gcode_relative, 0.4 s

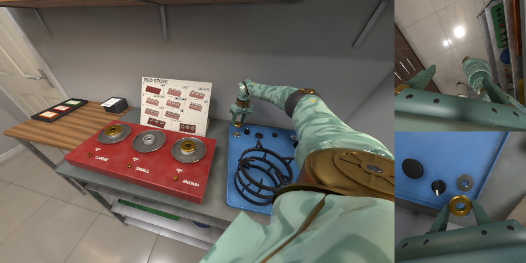R 454 -646 59, 1 0 -100, 34 94 0, 51. L 357 354 283, 0 0 -100, 0 -100 0, 110. Base. Head -41 40. Camera 133 -56 519, 58 -50 -64, -65 -76 0

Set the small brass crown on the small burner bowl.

T1 G91 G1 X3.0 Y78.4 Z26.1 A-0.2 B0.0 C12.6 S41.0
